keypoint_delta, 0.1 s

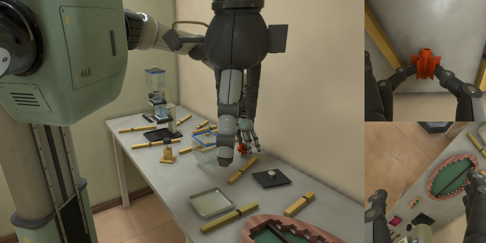R 64 140 322, 0 100 0, 28 0 96, 126, tips 0 -75 145, 23 74 147, 0 74 147, -23 74 147. L 287 590 1129, 1 100 -1, -38 2 93, 25, tips 0 23 145, 23 -91 139, 0 -19 146, -23 -93 137. Base. Camera 1441, -1 38 93, 100 4 0

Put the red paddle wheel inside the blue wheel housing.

R499500500501500500501499500 L483462512504499485493499512t500492498i500502501m500511496r500507504 B500500500
